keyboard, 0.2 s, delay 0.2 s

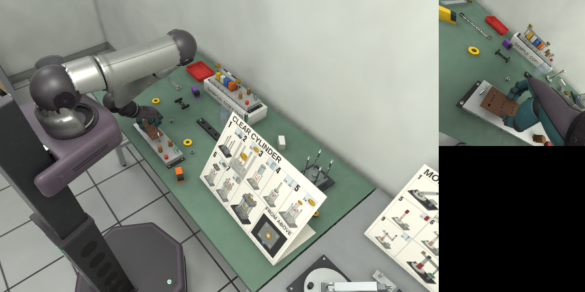R -290 950 947, 1 100 1, 79 -1 61, 38, tips 14 20 124, 24 72 125, 6 74 126, -10 42 56, -22 41 51. Base. Camera 1009, 0 75 66, 100 0 0

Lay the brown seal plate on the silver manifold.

> f2 x15
